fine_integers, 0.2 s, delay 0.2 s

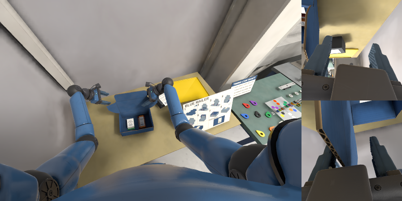R 570 1 1064, -7 74 -67, -100 -10 0, 60. L 617 257 1063, 27 -55 -79, 96 22 17, 65. Base. Head -6 56. Camera 102 -7 1759, 56 -6 -83, -10 -99 0
56965,53,106384,-18217,16498,8095,5965,61706,25743,106262,16257,19195,-3521,6494,0,0,0,-1051,9773

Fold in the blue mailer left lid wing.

56876,-35,106402,-18196,16504,8074,1964,61600,25741,106245,16245,19203,-3500,6494,-5,-18,-3,-1032,9771
